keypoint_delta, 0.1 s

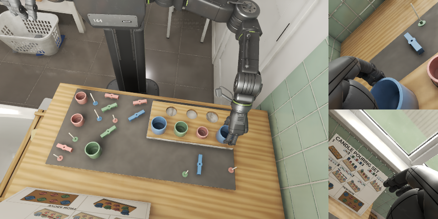R -192 206 324, -5 99 -10, -21 -11 -97, 81, tips 13 -10 103, 18 89 104, 3 90 105, -11 90 102, -24 88 86. L 270 640 261, 0 100 0, 5 0 100, 51, tips 13 -7 105, 20 -70 105, 5 -70 105, -8 -35 48, -18 -34 43. Base. Camera 713, 5 87 48, 100 -6 0

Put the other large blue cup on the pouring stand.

R500500500 L500501500501500505501500496t500501500i500499500m500499500r500500501l500500500 B500500500
